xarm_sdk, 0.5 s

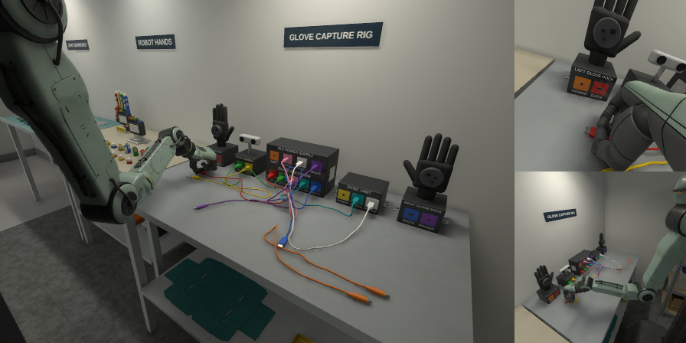R 641 236 9, 21 25 -95, 95 -29 13, 0, tips 22 47 129, 25 63 131, 8 52 90, -13 48 80. Base. Camera -71 -559 467, 74 53 -40, 59 -81 1
arm.set_servo_cartesian([641.4, 236.0, 9.4, 172.0, -17.3, 75.5])
arm.set_gripper_position(0)
arm.move_thumb(22.1, 47.4, 128.9)
arm.move_index(24.9, 63.4, 131.2)
arm.move_middle(8.4, 52.2, 89.5)
arm.move_ring(-13.4, 48.4, 80.3)
base.move(0.0, 0.0, 0.0)

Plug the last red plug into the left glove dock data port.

arm.set_servo_cartesian([638.2, 236.3, 9.0, 172.5, -17.2, 75.3])
arm.move_thumb(23.1, 48.4, 127.9)
arm.move_index(25.9, 60.4, 130.2)
arm.move_middle(8.4, 52.3, 83.7)
arm.move_ring(-13.5, 48.5, 74.4)
